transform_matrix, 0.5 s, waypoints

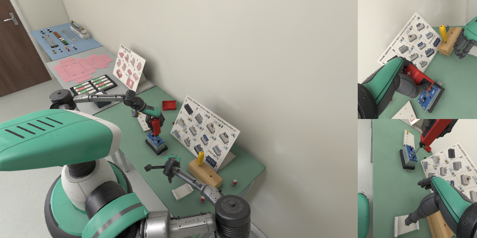R 335 10 133, 1 0 -100, 62 78 1, 96, tips 15 -12 123, 21 106 124, 4 106 125, -13 107 122, -28 104 102. L 409 229 245, -2 -5 -100, -88 48 -1, 33, tips 28 -22 124, 19 -73 125, 4 -67 124, -12 -62 121, -28 -66 109. Base. Camera 26 -442 1036, 45 55 -70, 77 -64 -1
right matrix: -0.781 0.625 0.009 0.335 0.625 0.781 0.002 0.010 -0.006 0.007 -1.000 0.133; gripper: 0.096; thumb: 0.015 -0.012 0.123; index: 0.021 0.106 0.124; middle: 0.004 0.106 0.125; ring: -0.013 0.107 0.122; little: -0.028 0.104 0.102
left matrix: -0.479 -0.878 -0.016 0.409 -0.876 0.479 -0.047 0.229 0.049 -0.008 -0.999 0.245; gripper: 0.033; thumb: 0.028 -0.022 0.124; index: 0.019 -0.073 0.125; middle: 0.004 -0.067 0.124; ring: -0.012 -0.062 0.121; little: -0.028 -0.066 0.109
base: 0.000 0.000 0.000

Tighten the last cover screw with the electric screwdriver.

right matrix: -0.781 0.625 0.008 0.336 0.625 0.781 0.001 0.011 -0.006 0.006 -1.000 0.132
left matrix: -0.249 -0.968 -0.015 0.408 -0.967 0.250 -0.052 0.229 0.054 0.001 -0.999 0.250; gripper: 0.020; thumb: 0.010 -0.062 0.108; index: 0.020 -0.043 0.116; middle: 0.005 -0.059 0.121; ring: -0.012 -0.063 0.121; little: -0.027 -0.066 0.109
base: 0.000 0.000 0.001
